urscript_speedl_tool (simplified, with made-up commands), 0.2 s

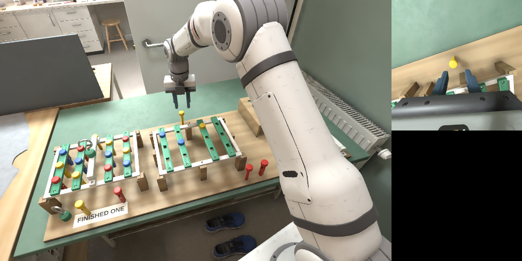R -70 497 649, 0 100 -1, 100 0 4, 36. Base. Camera 632, -2 70 71, 100 3 0

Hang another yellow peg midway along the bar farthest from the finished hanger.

speedl(in_tool([0.036, -0.024, 0.054, 0.00, 0.00, 0.00]), a=5)
rq_move(171)
set_base([0.000, 0.000, 0.00])
